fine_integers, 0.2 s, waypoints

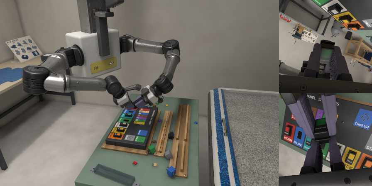R 455 -118 160, 8 53 -84, 83 -50 -24, 16. L 479 -79 165, -53 -60 -60, 83 -50 -24, 20. Base. Camera 1181 -758 705, -64 63 -44, 71 70 -2
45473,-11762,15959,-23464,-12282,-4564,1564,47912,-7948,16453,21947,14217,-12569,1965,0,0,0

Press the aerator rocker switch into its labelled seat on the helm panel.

45475,-11762,15959,-23473,-12279,-4571,3164,47918,-7949,16462,21938,14225,-12571,0,18,11,0
